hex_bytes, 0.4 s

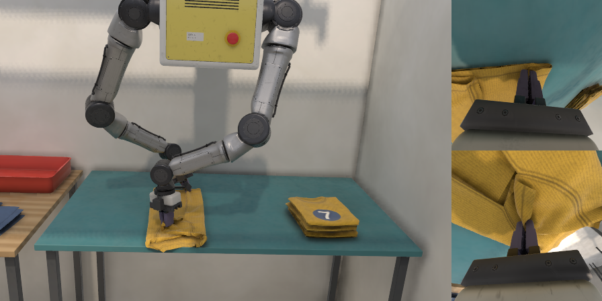R -166 633 1245, 9 99 -5, 86 -11 -50, 4. L -127 644 1574, 42 91 6, 90 -42 11, 3. Base. Camera 668, 1 29 96, 100 -5 0

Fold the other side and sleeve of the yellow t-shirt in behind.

8008027EA800800800C507F88017EA8047F980DC56800800800
